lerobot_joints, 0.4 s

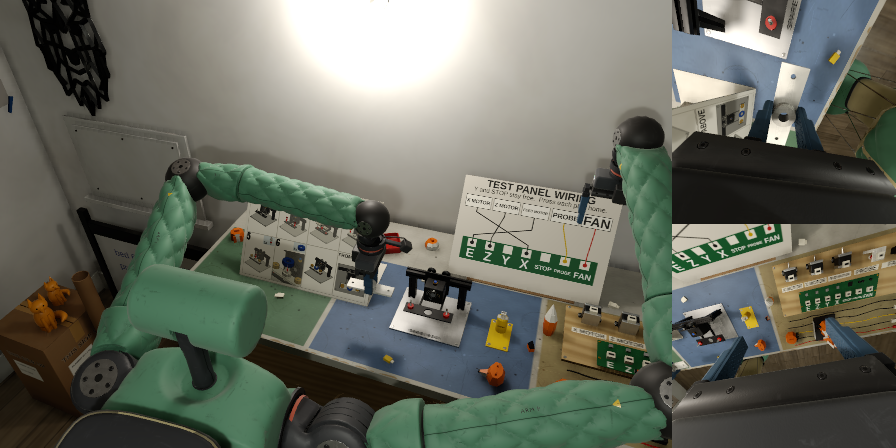R joints 149 73 -122 84 -77 116 -163, 638 -717 364, 0 0 -100, -12 -99 0, 110. L joints 110 11 -90 111 110 -87 4, 538 -194 157, 0 1 -100, -100 9 0, 31. Torso joints 509. Base. Camera -412 -417 1078, 76 25 -60, 27 -96 -5
{"right_j1.pos": 149.0, "right_j2.pos": 73.0, "right_j3.pos": -121.9, "right_j4.pos": 84.3, "right_j5.pos": -76.9, "right_j6.pos": 116.2, "right_j7.pos": -163.5, "right_grip.pos": 100, "left_j1.pos": 110.2, "left_j2.pos": 10.9, "left_j3.pos": -89.7, "left_j4.pos": 110.7, "left_j5.pos": 109.8, "left_j6.pos": -87.1, "left_j7.pos": 4.4, "left_grip.pos": 28, "t1.pos": 509.3, "forward.pos": 0.0, "left.pos": 0.0, "turn_left.pos": 0.0}

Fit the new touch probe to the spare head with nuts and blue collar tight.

{"right_j1.pos": 149.0, "right_j2.pos": 73.0, "right_j3.pos": -121.8, "right_j4.pos": 84.4, "right_j5.pos": -76.9, "right_j6.pos": 116.2, "right_j7.pos": -163.3, "right_grip.pos": 100, "left_j1.pos": 109.4, "left_j2.pos": 1.3, "left_j3.pos": -90.6, "left_j4.pos": 100.0, "left_j5.pos": 108.6, "left_j6.pos": -86.5, "left_j7.pos": 2.3, "left_grip.pos": 19, "t1.pos": 509.5, "forward.pos": 0.1, "left.pos": 0.0, "turn_left.pos": 0.0}
